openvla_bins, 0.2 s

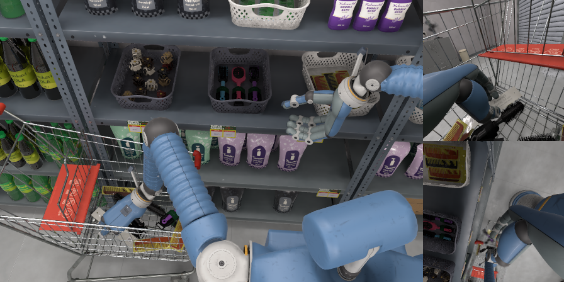R 266 -92 1273, -84 -1 54, 39 69 61, 44, tips 27 40 198, 37 109 199, 7 110 200, -22 111 194. L -438 360 1704, -36 46 82, 61 -54 57, 28, tips 26 -47 198, 41 -98 199, 11 -105 201, -19 -68 91. Camera 2133, 0 -62 -78

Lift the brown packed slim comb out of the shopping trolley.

128 128 128 128 128 128 74 128 128 128 128 128 128 128 128 128 128 128 128 127 121 130 131 135 136 22 128 128 128 128 128 128 128 128 128 128 128 128
